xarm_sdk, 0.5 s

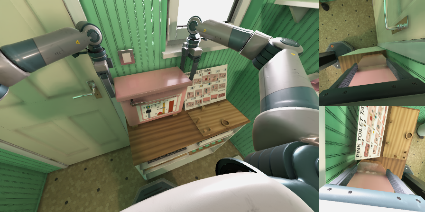R 657 -405 1093, 0 0 -100, -100 1 0, 110. L 661 59 1095, 0 1 -100, 100 -1 0, 110. Base. Head -20 48. Camera 136 -30 1472, 62 -23 -75, -34 -94 0
right.set_servo_cartesian([656.8, -405.0, 1093.5, 179.7, 0.1, -90.3])
right.set_gripper_position(730)
left.set_servo_cartesian([661.2, 58.8, 1095.0, -179.9, -0.4, 89.7])
left.set_gripper_position(730)
base.move(0.0, 0.0, 0.0)
head.move(-19.9, 48.0)

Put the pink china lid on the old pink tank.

right.set_servo_cartesian([657.2, -383.9, 1086.6, 180.7, 3.0, -90.3])
left.set_servo_cartesian([656.8, 39.5, 1086.9, -180.4, 3.1, 90.0])
